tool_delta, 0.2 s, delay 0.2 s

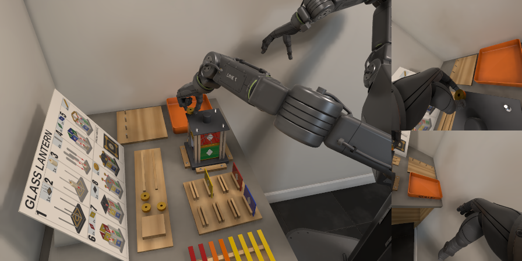R 283 445 961, 0 100 0, -85 0 53, 81, tips 13 -10 103, 18 89 104, 3 90 105, -11 90 102, -24 88 86. L -19 525 740, 0 100 0, 85 0 -52, 10, tips 12 -24 104, 13 -56 106, 6 -37 56, -8 -34 50, -17 -34 45. Base. Camera 695, -1 64 77, 100 1 0

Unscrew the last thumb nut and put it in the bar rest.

R500500500 L500500498500500500490t501487496i502515496m500500498r499500498l500499498 B500500500
